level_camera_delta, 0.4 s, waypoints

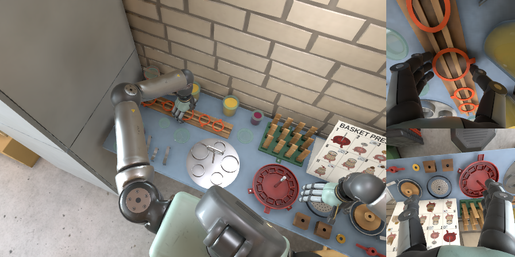R 443 1024 178, 0 100 -1, -91 0 41, 126, tips 0 -75 145, 23 74 147, 0 74 147, -23 74 147. L -51 1264 656, 0 100 0, 74 0 67, 76, tips 0 49 145, 23 -43 147, 0 -45 146, -23 -43 147. Base. Camera 1291, -1 91 41, 100 1 0

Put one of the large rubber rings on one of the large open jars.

R500500500 L507383520500491500497t500498500i500501500m500502500r500501500 B500500500
